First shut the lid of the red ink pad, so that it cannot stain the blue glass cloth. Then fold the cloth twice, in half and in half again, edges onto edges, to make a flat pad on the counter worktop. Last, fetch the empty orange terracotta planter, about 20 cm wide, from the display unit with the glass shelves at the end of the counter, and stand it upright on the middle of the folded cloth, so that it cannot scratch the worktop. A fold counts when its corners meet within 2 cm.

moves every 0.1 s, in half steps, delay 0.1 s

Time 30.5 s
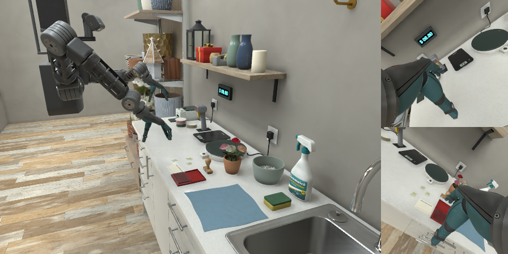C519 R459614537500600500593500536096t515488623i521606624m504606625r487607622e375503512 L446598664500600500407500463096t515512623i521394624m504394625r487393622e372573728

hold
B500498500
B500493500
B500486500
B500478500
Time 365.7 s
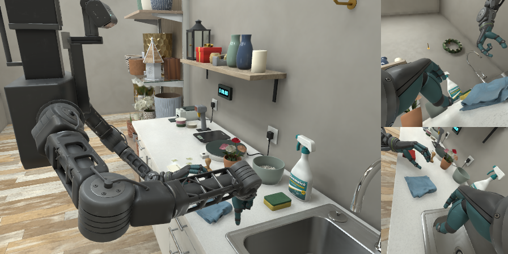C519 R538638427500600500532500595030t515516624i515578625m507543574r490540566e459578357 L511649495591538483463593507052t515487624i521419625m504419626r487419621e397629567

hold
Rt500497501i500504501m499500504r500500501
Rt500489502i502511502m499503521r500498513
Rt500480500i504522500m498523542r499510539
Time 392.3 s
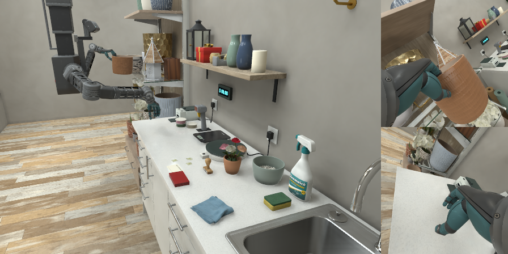C519 R430639706500600499532501595056t515511625i521582625m504582625r488583621e352577634 L312554902553585497415553505006t515470625i520447624m504451625r488443621e236604878

L499492501 B500490500
B500485500
B500481500
L500492500500500492500 B500477500
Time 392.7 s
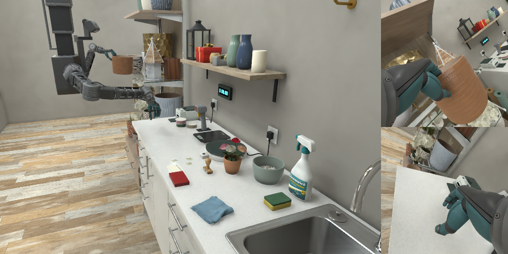C519 R431639703500600499532501595056t515511625i521582625m504582625r488583621e353577631 L314554898553585497416553505006t515470625i520447624m504451625r488443621e238604875

B500473500
Lt508461483i500511496m500503499 B500470500
B500466500
L499492501 B500462500
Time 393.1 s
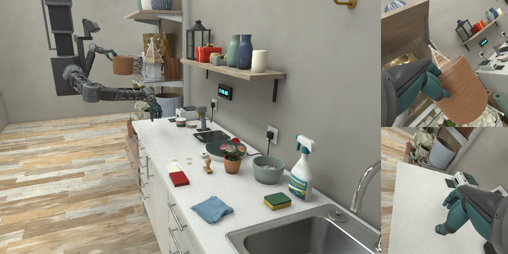C519 R435639693500600499532501595056t515511625i521582625m504582625r488583621e357577620 L318554888554584497416554505006t516470625i520447624m504451625r488443621e242604864

B500458500
B500454500
B500451500
B500448500
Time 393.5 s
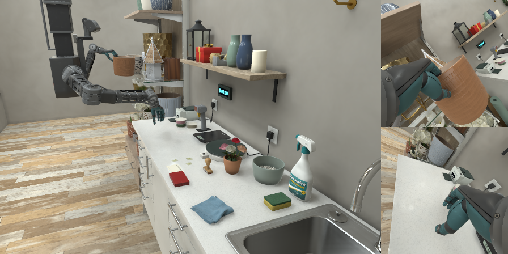C519 R442639676500600499532501595056t515511625i521582625m504582625r488583621e364577604 L324554872554584497416554505006t516470625i521447624m504451625r488443621e248604848

B500445500
B500442500
B500440500
B500437500
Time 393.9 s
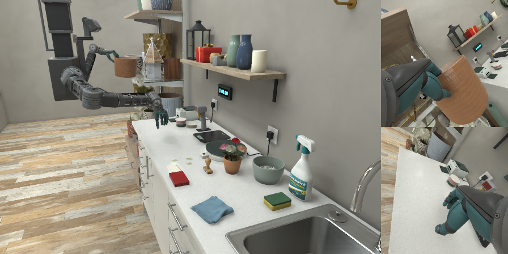C519 R450639655500600499532501595056t515511625i521582625m504582625r488583621e372577582 L332554850554584497416554505006t516470625i521447624m504451625r488443621e256604826

B500434500
B500432500
B500431500
B500429501
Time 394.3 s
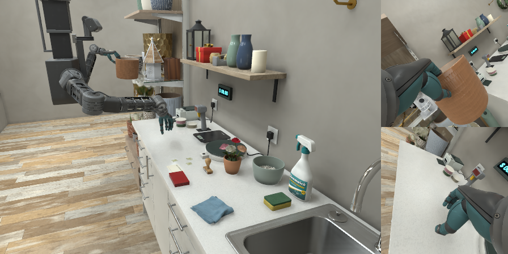C519 R460639628500600499532501595056t515511625i521582625m504582625r488583621e382577556 L343554824554584497416554505006t516470625i521447624m504451625r488443621e266604800

Lt508461482i500509497m500502499 B500427501
B500425500
B500425500
B500424500
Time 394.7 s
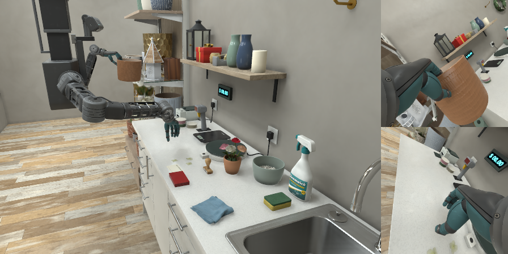C519 R471639600500600499531501595056t515511625i521582625m504582625r488583621e394577527 L353554795554584497416554505007t516470625i522446625m504451625r488443621e277604771

B500423500
B500423500
B500423500
B500423500
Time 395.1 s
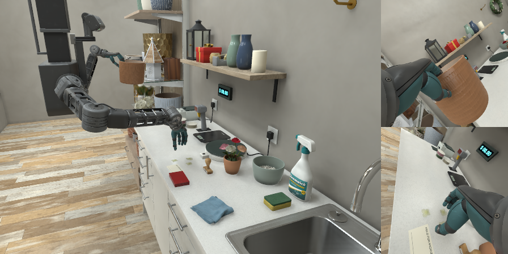C519 R483639569500600499531501595056t515511625i521582625m504582625r488583621e405577497 L365554764554584497416554505007t517470625i522445625m504451625r488443621e289604740

B500423500
B500423500
B500424500
B500426500
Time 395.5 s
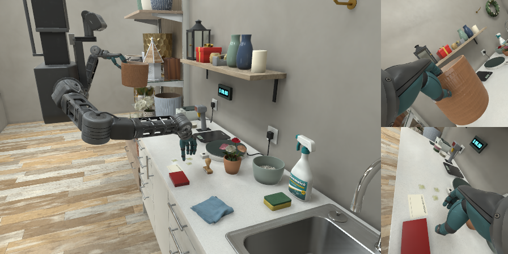C519 R495639538500600499531501595056t515511625i521582625m504582625r488583621e417577466 L377554734554584497416554505007t517470625i522445625m504451625r488443621e301604710

B500427500
B500428500
B500430500
Lt506460482i498511496m500501499 B500432500
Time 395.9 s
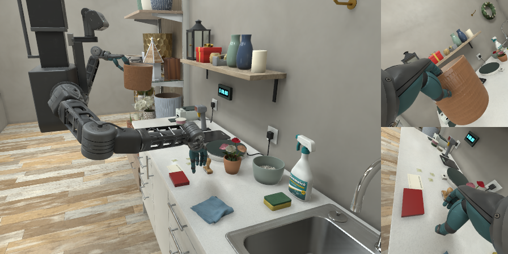C519 R506639509500600499531501595056t515511625i521582625m504582625r488583621e429577436 L389554704554584497416554505007t517470625i522445625m504451625r488443621e313604680

B500434500
B500436500
B500438500
B500441500
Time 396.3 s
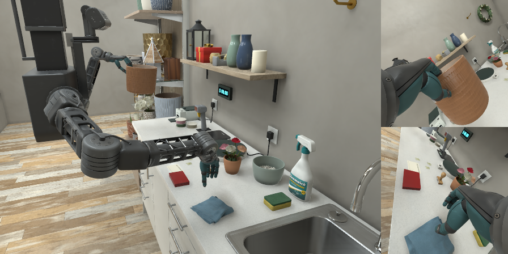C519 R517639482500600499531501595056t515511625i521582625m504582625r488583621e439577410 L399554678554584497416554505007t516470625i520445625m504450625r488443621e323604654

B500444500
B500447500
B500450501
B500453501
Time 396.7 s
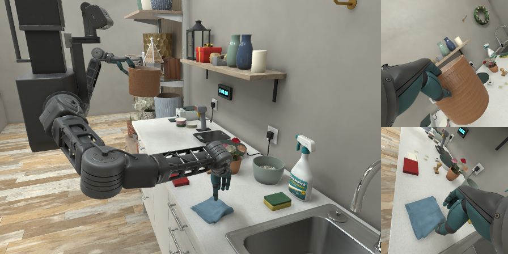C519 R526639460500600499531501595056t515511625i521582625m504582625r488583621e448577387 L408554655554584497416554505007t516470625i520445625m504450625r488443621e332604631

B500457500
B500461500
B500465500
B500468500
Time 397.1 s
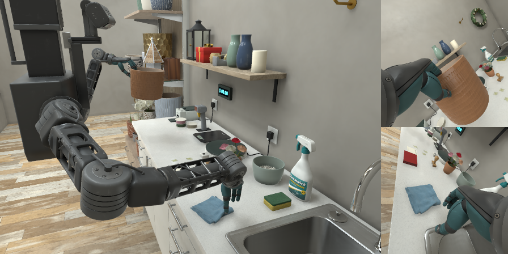C519 R533639442500600499531501595056t515511625i521582625m504582625r488583621e455577370 L414554637554584497416554505007t516470625i520445625m504450625r488443621e338605613

B500472500
B500476500
B500486500
Lt505460481
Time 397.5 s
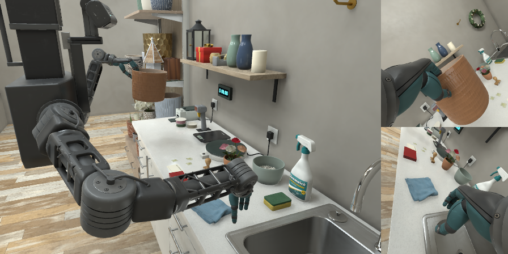C519 R537639431500600499531501595056t515511625i521582625m504582625r488583621e459577358 L419554626554584497416554505007t516470625i520445625m504450625r488443621e343605602

hold
hold
hold
hold
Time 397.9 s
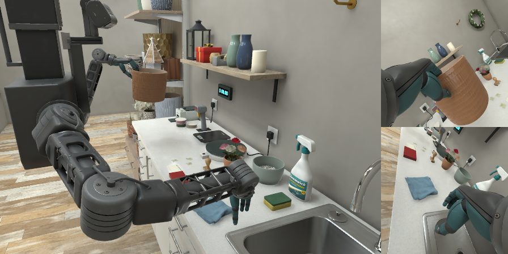C519 R537639430500600500531501595056t515511625i521582625m504582625r488583621e460577357 L419554625554584497416554505007t515470625i520445625m504450625r488442621e343604601

L499492501
hold
hold
hold
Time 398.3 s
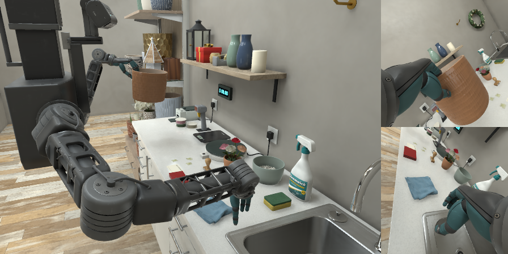C519 R537639430500600499531501595056t515511625i521582625m504582625r488583621e460577357 L419554625554584497416554505007t515470625i520445625m504450625r488442622e343605601

L521502489500500492500
L544512475498498490500
L569522460498496487500
L581526452499496486500
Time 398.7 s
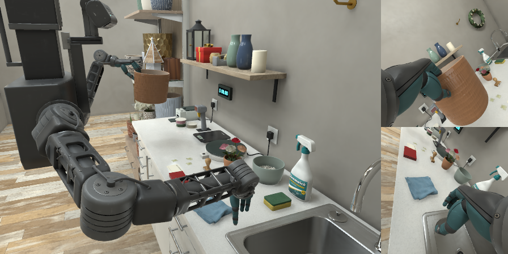C519 R537639430500600499531501595056t515511625i521582625m504582625r488583621e460577357 L424556622554584497416554504007t515470625i520445625m504450625r488442621e344606600

L585528450499498486500
L587526452499496486500
L588526450499496486500
L587528449499496486500i500511497m500501500e507504495
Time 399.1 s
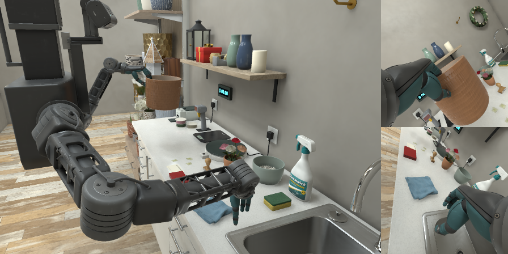C519 R537639430500600499531501595056t515511625i521582625m504582625r488583621e460577357 L441564612557582498418557502007t515470625i520445625m504450625r488442622e345611597

L587528449499496486500e510502498
L585528448499496486500e523504499
L583524441499496483500i499514495e534510498
L579522434499496483500e541514494
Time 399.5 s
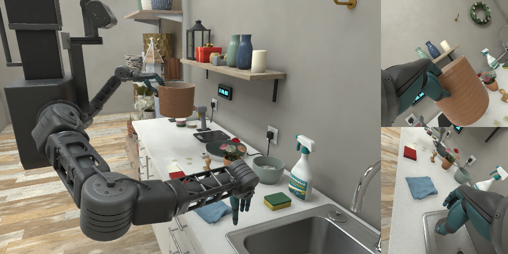C519 R537639430500600499531501595056t515511625i521582625m504582625r488583621e460578357 L460572600559580500420559499009t515470625i521443626m504450626r488442622e347610598

L570520426499500486500e549518490
L562516416501502487500e557522487
L553512408501504487500e560524484
L545508403499504489500e561526477
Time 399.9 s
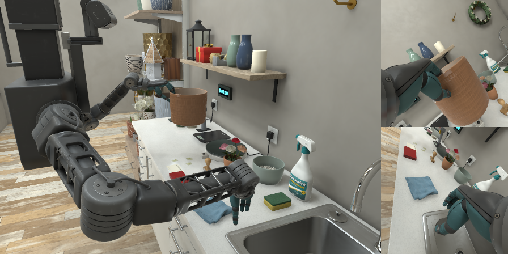C519 R537639430500600499531501595056t515511625i521582625m504582625r488583621e460578357 L475579585562578500422562498008t515470625i521444625m504450626r488442622e357612599

L538506402499506489500e564530468
L533506398e566532463
L530506398500504492500e567530456
L530506398500506492500e567528450
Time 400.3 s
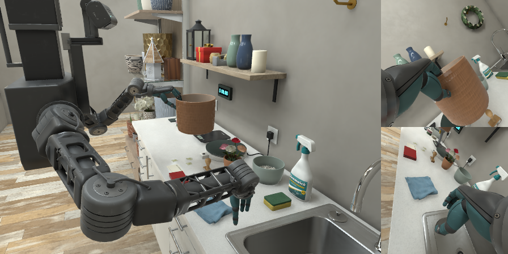C519 R537639430500600499531501595056t515511625i521582625m504582625r488583621e460578357 L483582563563578499422563501008t515470625i521444625m504450626r488442622e371618594

L533506398500506492500e565526446
L532508399500506492500e564526442
L532506399498506490500e559522438
L532506399e555520436
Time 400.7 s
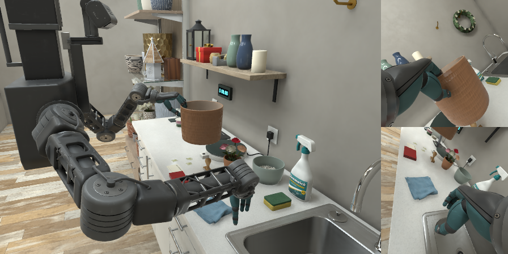C519 R537639430500600499531501595056t515511625i521582625m504582625r488583621e460578357 L490585541562578496422563504008t515470625i521444625m504450626r488442622e386623584

L532506399500504492500e552514434
L532508399500506492500
L529514399500506492500
L523518400498506490500e534508442
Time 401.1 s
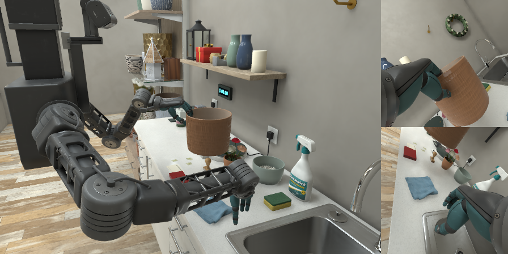C519 R537639430500600499531501595056t515511625i521582625m504582625r488583621e460577357 L497589519562578494422563506008t515470625i521444625m504450626r488442622e398627570

L518524400e532492470
L511532405498504490500e531480493
L503544411500506492500e515492487
L494556417
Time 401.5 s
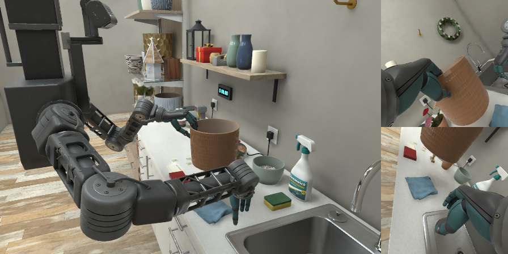C519 R537639430500600499531501595056t515511625i521582625m504582625r488583621e460577357 L500595497563578492423563508008t515470625i521444625m504450626r488442622e406626563

L489566423498504493500
L488570430497504492500
L492572452e469522477
L494572473e470518492
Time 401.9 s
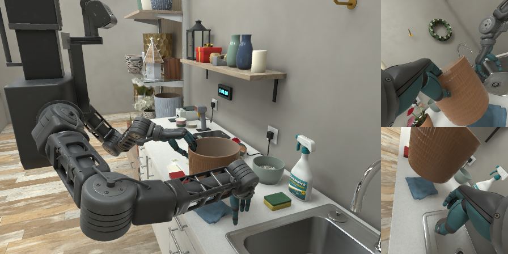C519 R537639430500600499531501595056t515511625i521582625m504582625r488583621e460577357 L498611481562578490423563511008t515470625i521444625m504450626r488442622e403630555

L500558492500500492500e472514499
L500540500e476510500
L501516501t507460481e484506499
Le493504499
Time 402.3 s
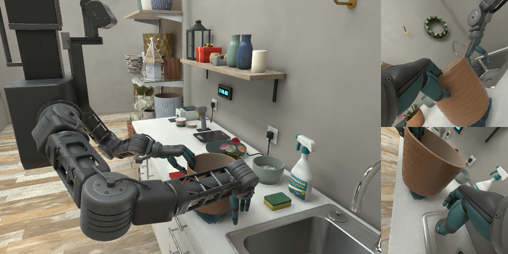C519 R537639430500600500531501595056t515511625i521582625m504582625r488583621e460577357 L498625477562578491423563511008t515470625i521444625m504450626r488442622e398633554

hold
hold
hold
hold
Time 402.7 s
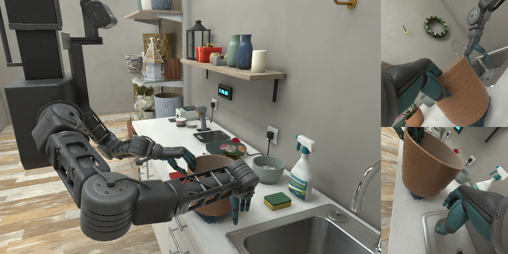C519 R537639430500600500531501595056t515511625i521582625m504582625r488583621e460578357 L498626477562578490423563511008t516470625i521444625m504450626r488442622e398633554

L501490501
L503488500
hold
hold
hold
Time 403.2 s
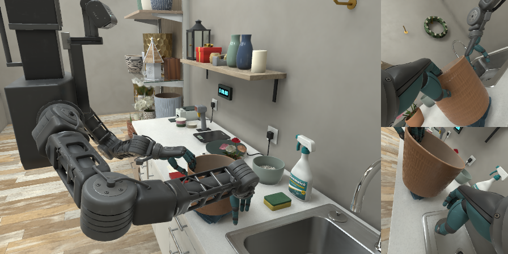C519 R537639430500600500531501595056t515511625i521582625m504582625r488583621e460578357 L498625477562578490423563511008t516470625i521444625m504450626r488442622e398633554

L501500499498500490500
L503506497499500489500
L501512499
L500514500
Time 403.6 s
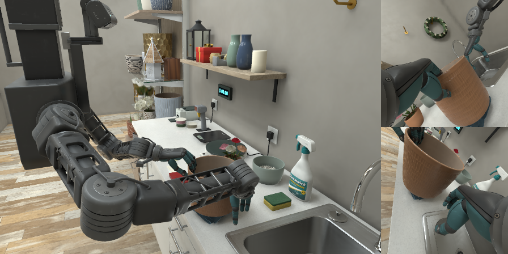C519 R537639430500600500531501595056t515511625i521582625m504582625r488583621e460578357 L498627476563577491424564511008t516470625i521444625m504450626r488442622e397634554

L501514501
L500510500
L500504500
L500502500
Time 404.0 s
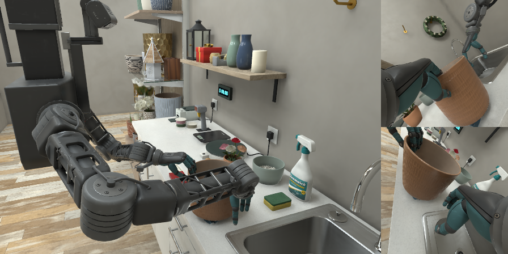C519 R537639430500600500531501595056t515511625i521582625m504582625r488583621e460578357 L498631476563577491424564512008t516470625i521444625m504450626r488442622e395635554

L501500501
hold
L501494501
hold
hold
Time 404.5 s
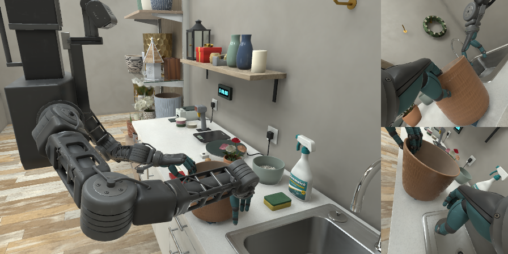C519 R537639430500600500531501595056t515511625i521582625m504582625r488583621e460578357 L498633476564577491424564511008t516470625i521445625m504450626r488442622e395635554

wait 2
L500494500
L500496500
L500498500
L500500500
L501500501
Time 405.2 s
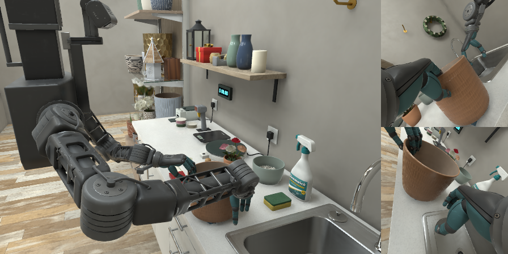C519 R537639430500600500531501595056t515511625i521582625m504582625r488583621e460578357 L498634476564576490424564511008t516470625i521445625m504450626r488442622e394635554

L501500501
L501500501
L501502501500500494500
L501504501
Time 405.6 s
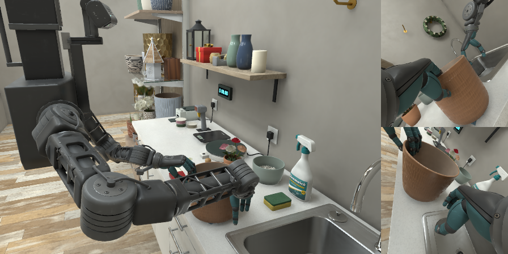C519 R537639430500600500531501595056t515511625i521582625m504582625r488583621e460578357 L498634476564576490425565511007t516469625i521445625m504450626r488442622e394635554

L500492500498500493500
L500492500
hold
hold
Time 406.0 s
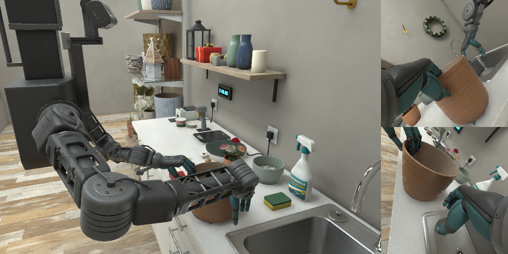C519 R537639430500600500531501595056t515511625i521582625m504582625r488583621e460578357 L498634476564576490425565512007t516469625i521445625m504450626r488442622e393635554

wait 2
L504502501501500501500t505470489i499508497
Lt502489497i500503499m500501500r500501500
L504502501500500500500t500502500i500499500m500499500r500499500
L500504500500500500500t500503500i500496501m500497500r500497500
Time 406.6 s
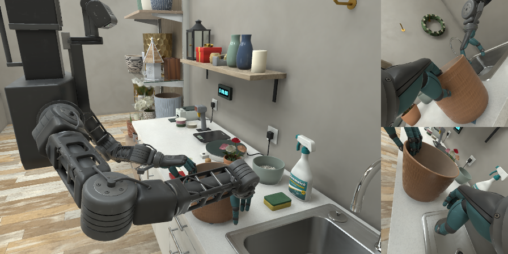C519 R537639430500600500531501595056t515511625i521582625m504582625r488583621e460578357 L499634476562578491423563512008t516470625i521445625m504449626r488442622e395635554

L500502500500498503500t500504499i500495500m500494500r500496500
L500496500502498507500t500513499i500483500m500481500r500485500
L501484501502500513500t499516499i500476499m500476500r500478499
L501468501501500517500t499510500i500483500m500483499r500483499
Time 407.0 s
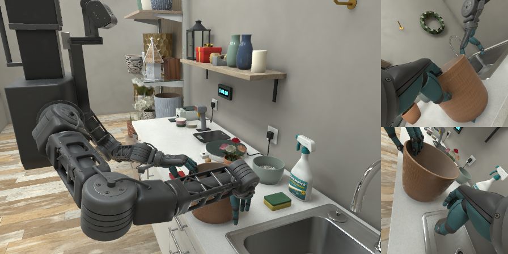C519 R537639430500600499531501595056t515511625i521582625m504582625r488583621e460578357 L499634476559580492421560512029t516479624i521433625m504437626r488431622e396635553

L500448500501500520500t499503500i500494500m500490499r500494500
L497434500504500522500t500499500r500501500
L493428499504500522500e556470483
L486430501503500524500t500499500
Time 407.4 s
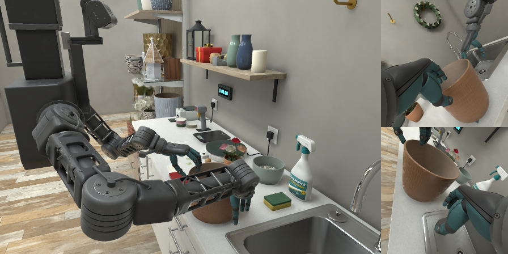C519 R537639430500600499531501595056t515511625i521582625m504582625r488583621e460578357 L498623477546588494413547513048t515485624i521422625m504422625r488421621e404631551

L476438503502500521500
L466450505504500520500
L466466505502500515500
L473480503501500511500
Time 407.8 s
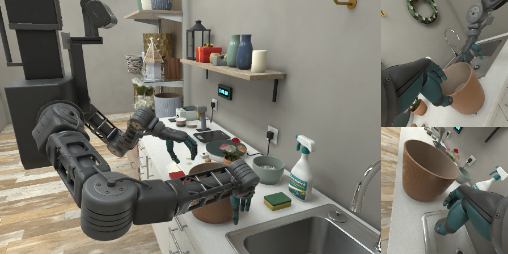C519 R537639430500600500531501595056t515511625i521582625m504582625r488583621e460577357 L492611477533594496407533514047t515484624i521422625m504422625r488421621e412626547

L485492502
L494498500501500501500
hold
hold
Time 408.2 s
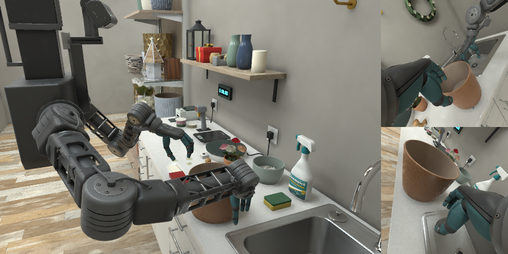C519 R537639430500600500531501595056t515511625i521582625m504582625r488583621e460577357 L489609478529596496406530515047t515484624i521422625m504422625r488421621e413625545

hold
hold
L500502500
L499502499
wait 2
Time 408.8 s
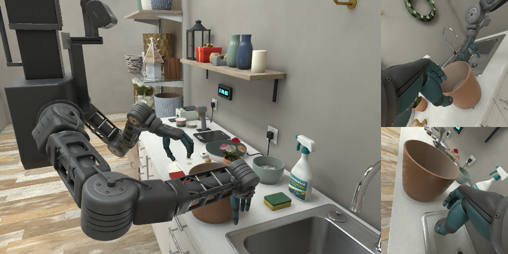C519 R537639430500600500531501595056t515511625i521582625m504582625r488583621e460577357 L489610478529596496406530515047t515484624i521422625m504422625r488421621e413626545

hold
hold
hold
hold
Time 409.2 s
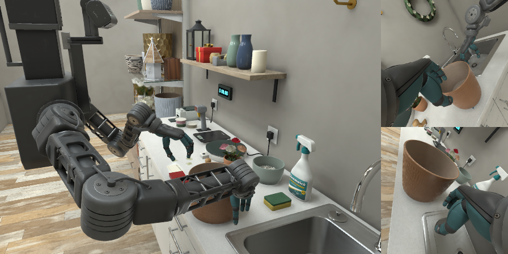C519 R537639430500600500531501595056t515511625i521582625m504582625r488583621e460577357 L489610478529596496406530515047t515484624i521422625m504422625r488421621e413626545

hold
hold
hold
hold
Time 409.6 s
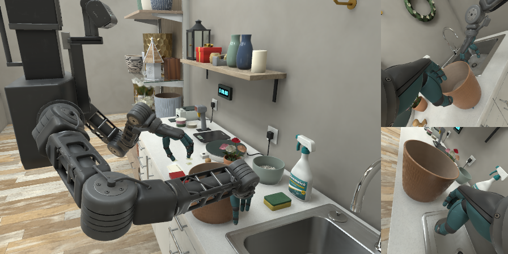C519 R537639430500600500531501595056t515511625i521582625m504582625r488583621e460577357 L489610478529595496406530515047t515484624i521422625m504422625r488421621e413626545

done
